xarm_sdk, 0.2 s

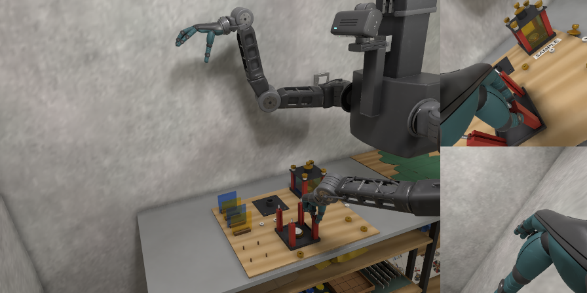R 666 -286 709, 59 -6 -80, 80 -7 59, 96, tips 15 -12 123, 21 106 124, 4 106 125, -13 107 122. L 380 76 110, 1 -3 -100, 5 100 -3, 5, tips 16 -32 124, 16 -60 125, 7 -45 62, -10 -43 56. Base. Camera 936 878 830, -25 -88 -39, -94 32 -10
right.set_servo_cartesian([666.0, -285.8, 709.1, 143.6, 0.3, 85.1])
right.set_gripper_position(850)
right.move_thumb(14.9, -12.0, 123.1)
right.move_index(21.1, 105.7, 124.2)
right.move_middle(3.9, 106.3, 125.3)
right.move_ring(-12.6, 106.7, 121.6)
left.set_servo_cartesian([380.0, 75.6, 110.4, -178.4, 0.9, 177.0])
left.set_gripper_position(42)
left.move_thumb(16.1, -32.5, 124.2)
left.move_index(15.9, -59.6, 125.0)
left.move_middle(6.6, -45.0, 62.2)
left.move_ring(-9.9, -42.9, 56.1)
base.move(0.0, 0.0, 0.0)

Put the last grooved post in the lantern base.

right.set_servo_cartesian([666.1, -286.1, 709.2, 143.6, 0.3, 85.1])
left.set_servo_cartesian([379.9, 74.5, 108.0, -178.4, 1.0, 177.0])
left.set_gripper_position(0)
left.move_thumb(17.4, -50.6, 118.2)
left.move_index(18.6, -43.0, 118.7)
left.move_middle(6.6, -45.0, 62.1)
left.move_ring(-9.9, -42.1, 55.7)
